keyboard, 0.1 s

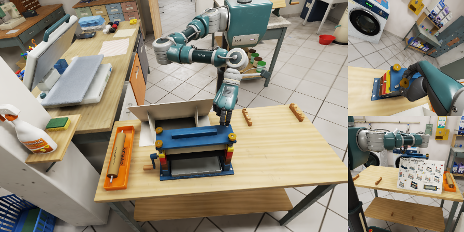R 156 523 484, -2 100 -2, -46 -3 -89, 23, tips 15 28 124, 24 66 125, 7 66 125, -10 42 58, -21 41 52. Base. Camera 1630, -7 71 70, 100 10 0

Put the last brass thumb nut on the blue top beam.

> d4 f2 w2 x15
